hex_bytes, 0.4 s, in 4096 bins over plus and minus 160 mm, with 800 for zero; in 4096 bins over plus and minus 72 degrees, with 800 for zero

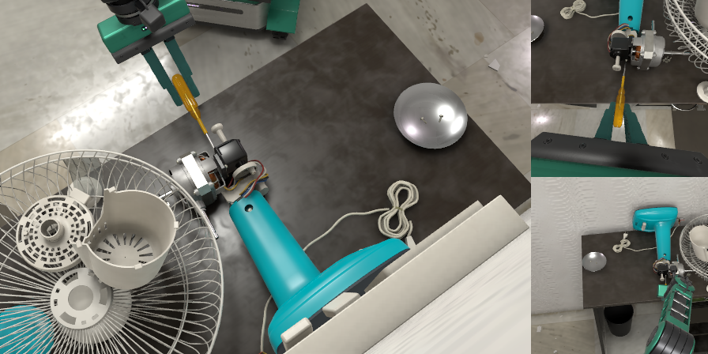R -137 866 468, 28 91 -30, -88 12 -46, 20. Camera 901, 0 94 35, 100 0 0

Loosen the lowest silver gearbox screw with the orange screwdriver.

7FE82B803B38801969FFF
